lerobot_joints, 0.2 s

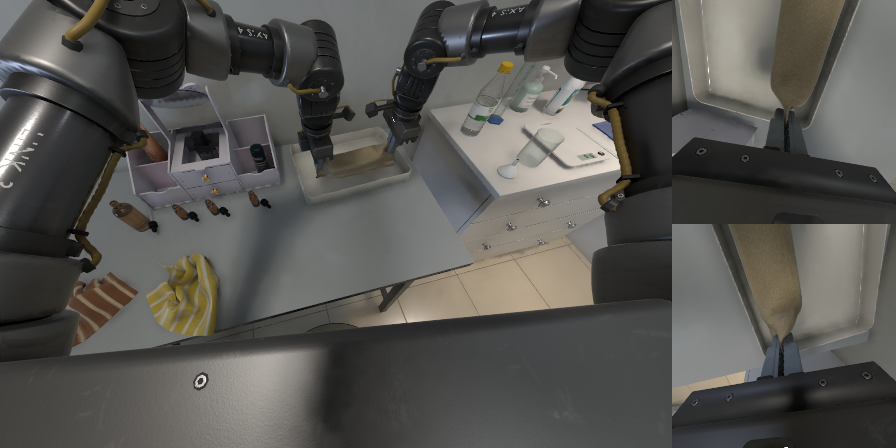R joints 110 20 -124 82 -60 15 50, 641 -215 120, 16 3 -99, 96 22 17, 4. L joints 110 -8 -122 73 -63 20 95, 597 0 117, 15 4 -99, -96 -22 -15, 4. Torso joints 628. Base. Head -5 58. Camera 119 -7 559, 53 -5 -85, -9 -100 0
{"right_j1.pos": 110.2, "right_j2.pos": 20.4, "right_j3.pos": -123.8, "right_j4.pos": 82.1, "right_j5.pos": -59.8, "right_j6.pos": 14.9, "right_j7.pos": 49.6, "right_grip.pos": 3, "left_j1.pos": 109.9, "left_j2.pos": -8.3, "left_j3.pos": -122.1, "left_j4.pos": 72.9, "left_j5.pos": -62.6, "left_j6.pos": 20.2, "left_j7.pos": 95.3, "left_grip.pos": 3, "t1.pos": 627.6, "forward.pos": 0.0, "left.pos": 0.0, "turn_left.pos": 0.0, "pan.pos": -5.1, "tilt.pos": 57.9}

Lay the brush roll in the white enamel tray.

{"right_j1.pos": 109.1, "right_j2.pos": 20.2, "right_j3.pos": -123.8, "right_j4.pos": 79.6, "right_j5.pos": -57.4, "right_j6.pos": 12.3, "right_j7.pos": 48.8, "right_grip.pos": 1, "left_j1.pos": 109.3, "left_j2.pos": -9.7, "left_j3.pos": -123.8, "left_j4.pos": 69.6, "left_j5.pos": -61.8, "left_j6.pos": 18.0, "left_j7.pos": 93.9, "left_grip.pos": 0, "t1.pos": 628.3, "forward.pos": 0.0, "left.pos": 0.0, "turn_left.pos": 0.0, "pan.pos": -5.2, "tilt.pos": 57.9}
